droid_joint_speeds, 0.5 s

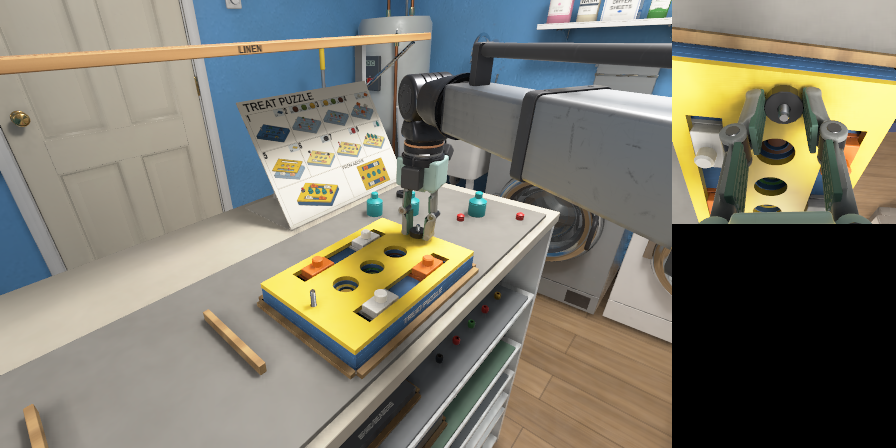R joints 30 90 133 132 0 -90 -129, 674 -366 68, 0 0 -100, -99 -16 0, 29. Torso joints 668. Camera 355 143 387, 64 -61 -46, -71 -71 -4

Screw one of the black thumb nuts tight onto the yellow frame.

[0.00, 0.00, 0.000, 0.000, 0.00, 0.00, 2.07, 0.77, 0.000]
